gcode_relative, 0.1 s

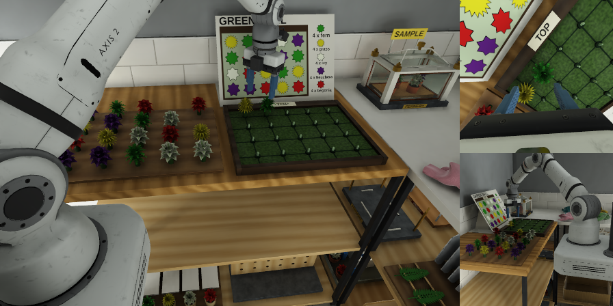R 587 -410 110, 1 0 -100, -68 -74 0, 67. Base. Camera -199 -246 499, 78 -7 -62, -8 -100 2

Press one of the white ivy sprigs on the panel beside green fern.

G91 G1 X-3.1 Y22.6 Z1.7
